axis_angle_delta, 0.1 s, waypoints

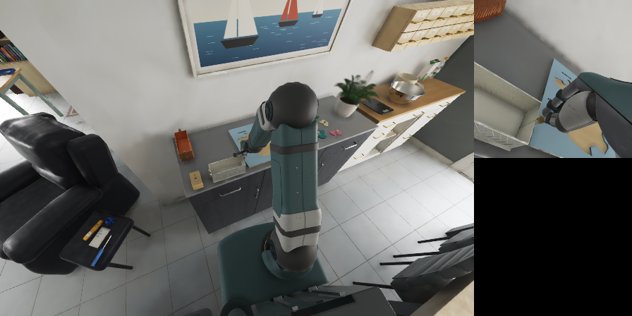R 566 -2 112, 0 0 -100, 100 -3 0, 0, tips 15 44 123, 21 52 125, 5 50 124. Base. Head -12 52. Camera 13 157 810, 61 -13 -78, -21 -98 0

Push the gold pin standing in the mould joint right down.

position: 0.1 0.0 -1.0; rotation: -0.68 0.57 0.46 0.3; gripper: 0.0; thumb: 0.1 0.3 -0.1; index: -0.1 -0.4 -0.2; middle: 0.0 0.0 0.0
base: 0.1 0.0 0.0
